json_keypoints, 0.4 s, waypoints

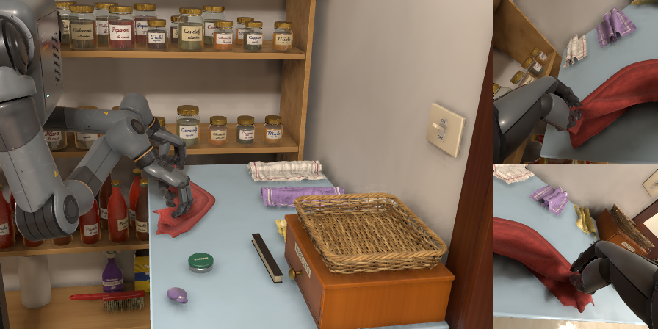R 382 59 45, 3 -1 -100, 96 -29 3, 0, tips 18 44 121, 25 59 125, 6 59 125, -13 53 121. L 386 326 46, 2 0 -100, -92 -38 -2, 0, tips 18 -45 120, 25 -60 124, 6 -59 124, -13 -54 121. Base. Camera 342 -1144 630, 17 92 -36, 99 -16 4
{"right": {"points": [378.4, 60.9, 164.7, 372.2, 62.0, 44.4, 391.3, 56.2, 45.0], "thumb": [17.6, 43.9, 121.2], "index": [24.6, 59.0, 124.6], "middle": [5.6, 59.2, 124.5], "ring": [-13.1, 53.0, 121.0]}, "left": {"points": [382.8, 325.8, 165.7, 376.4, 322.1, 45.5, 394.9, 329.7, 46.0], "thumb": [17.7, -44.7, 119.9], "index": [24.6, -59.6, 124.2], "middle": [5.6, -59.4, 123.9], "ring": [-13.2, -54.2, 121.0]}, "base": [0.0, 0.0, 0.000]}

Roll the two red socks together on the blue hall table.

{"right": {"points": [379.6, 61.4, 157.3, 373.4, 62.6, 37.1, 392.6, 56.8, 37.7], "thumb": [20.7, 67.3, 109.4], "index": [23.6, 41.5, 117.3], "middle": [5.6, 50.5, 120.9], "ring": [-13.3, 53.8, 121.0]}, "left": {"points": [382.8, 326.1, 158.4, 376.4, 322.3, 38.2, 394.8, 329.9, 38.6], "thumb": [20.8, -63.8, 110.4], "index": [23.6, -42.4, 117.1], "middle": [5.6, -51.4, 120.4], "ring": [-13.4, -54.6, 121.0]}}
